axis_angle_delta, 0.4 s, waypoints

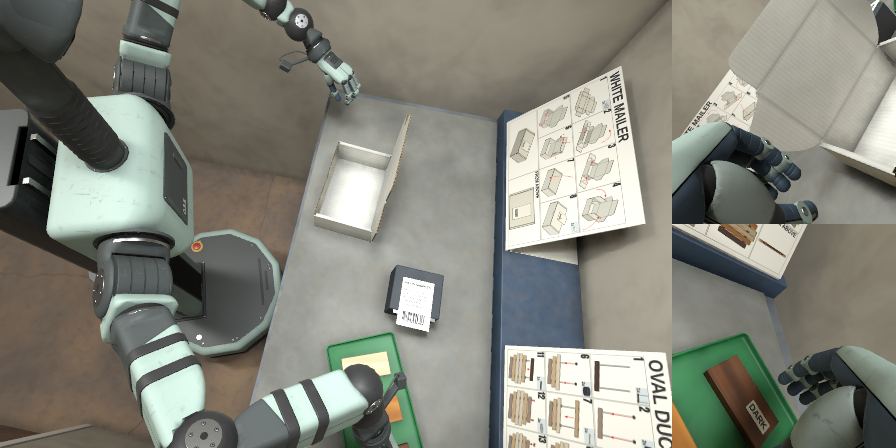R 462 -537 918, 2 -2 -100, 31 -95 2, 67, tips 12 -1 105, 18 79 105, 4 79 106, -10 79 102. L 512 261 986, 23 -21 -95, -68 67 -31, 19, tips 13 -24 105, 18 -55 105, 4 -55 105, -10 -56 102. Base. Camera 347 -388 1744, 11 37 -92, 99 -16 5

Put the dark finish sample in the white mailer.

right position: 0.5 -4.6 -3.9; rotation: 0.09 0.08 -0.99 13.3; thumb: 0.0 0.0 0.0; index: 0.0 0.0 0.0; middle: 0.0 0.0 0.0; ring: 0.0 0.0 0.0
left position: 0.0 0.0 0.0; gripper: 1.9; thumb: 0.0 0.0 0.0; index: 0.0 0.0 0.0; middle: 0.0 0.0 0.0; ring: 0.0 0.0 0.0
base: 0.0 0.0 0.0
